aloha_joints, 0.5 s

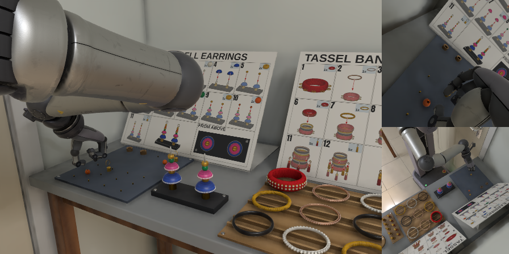R joints 74 17 81 107 34 88 -66, 451 81 834, 3 13 -99, 96 -28 0, 10, tips 14 23 90, 14 56 92, 6 37 62, -8 34 55. Torso joints 768. Base. Camera -114 -461 1143, 86 42 -29, 43 -90 -3
[1.284, 0.303, 1.413, 1.871, 0.586, 1.544, -1.144, 0.13, 0.014, 0.023, 0.090, 0.014, 0.056, 0.092, 0.006, 0.037, 0.062, -0.008, 0.034, 0.055, 0.768, 0.000, 0.000, 0.000]

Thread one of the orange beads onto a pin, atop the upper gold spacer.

[1.264, 0.272, 1.394, 1.828, 0.564, 1.527, -1.130, 0.13, 0.014, 0.023, 0.090, 0.014, 0.056, 0.092, 0.006, 0.037, 0.062, -0.008, 0.034, 0.055, 0.768, 0.000, 0.000, 0.000]
